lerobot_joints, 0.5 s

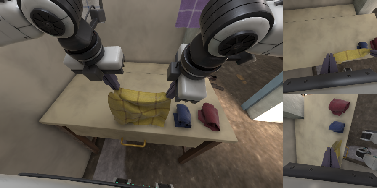R joints 101 31 -80 124 85 -95 3, 405 -70 1002, 36 7 -93, -93 1 -36, 2. L joints 99 43 -76 126 87 -96 84, 416 130 1012, 35 -7 -93, 0 -100 7, 2. Torso joints 319. Base. Head 6 49. Camera 148 8 1285, 66 7 -75, 10 -100 0
{"right_j1.pos": 100.9, "right_j2.pos": 31.2, "right_j3.pos": -80.1, "right_j4.pos": 124.4, "right_j5.pos": 85.4, "right_j6.pos": -94.8, "right_j7.pos": 2.6, "right_grip.pos": 2, "left_j1.pos": 99.4, "left_j2.pos": 42.9, "left_j3.pos": -76.5, "left_j4.pos": 126.3, "left_j5.pos": 87.3, "left_j6.pos": -95.7, "left_j7.pos": 83.6, "left_grip.pos": 2, "t1.pos": 318.9, "forward.pos": 0.0, "left.pos": 0.0, "turn_left.pos": 0.0, "pan.pos": 5.7, "tilt.pos": 48.7}

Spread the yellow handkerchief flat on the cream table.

{"right_j1.pos": 95.4, "right_j2.pos": 31.2, "right_j3.pos": -83.5, "right_j4.pos": 115.5, "right_j5.pos": 81.0, "right_j6.pos": -90.4, "right_j7.pos": -6.0, "right_grip.pos": 4, "left_j1.pos": 94.1, "left_j2.pos": 40.2, "left_j3.pos": -80.2, "left_j4.pos": 115.9, "left_j5.pos": 82.5, "left_j6.pos": -92.3, "left_j7.pos": 75.1, "left_grip.pos": 1, "t1.pos": 318.9, "forward.pos": 0.1, "left.pos": 0.0, "turn_left.pos": 0.0, "pan.pos": 5.7, "tilt.pos": 48.7}
